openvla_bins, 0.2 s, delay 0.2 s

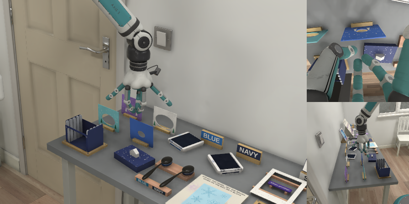R -59 22 1466, -5 91 41, -14 40 -91, 14, tips 0 -15 147, 113 -37 129, 9 12 147, -9 12 147, -112 -36 130. Camera 772, 4 -91 -41

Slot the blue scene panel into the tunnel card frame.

131 135 131 126 157 142 23 128 128 128 128 128 128 128 128 128 128 128 128 128 128 128
